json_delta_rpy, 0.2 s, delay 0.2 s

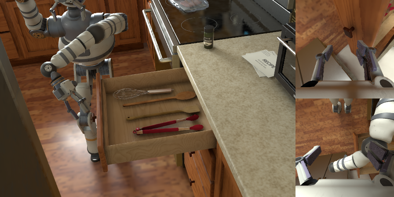R 278 39 382, 0 0 -100, 0 100 0, 120. L 590 91 83, 42 55 -72, 13 75 64, 66. Camera 1687 491 946, -80 -7 -59, -3 100 -8

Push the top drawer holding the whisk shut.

{"left": {"position": {"x": 1.1, "y": 5.3, "z": -3.0}}}
